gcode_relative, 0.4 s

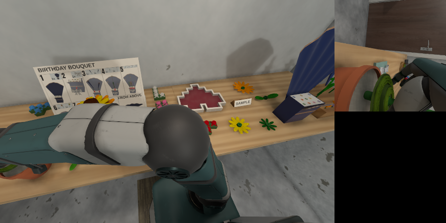R 258 632 121, 63 34 -70, -47 88 0, 58, tips 15 -4 125, 15 93 126, 6 44 66. Base. Head -12 49. Camera 16 157 507, 65 -13 -75, -20 -98 0

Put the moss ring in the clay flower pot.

G91 G1 X0.1 Y0.0 Z-20.5 A0.0 B0.0 C0.0 S54.3
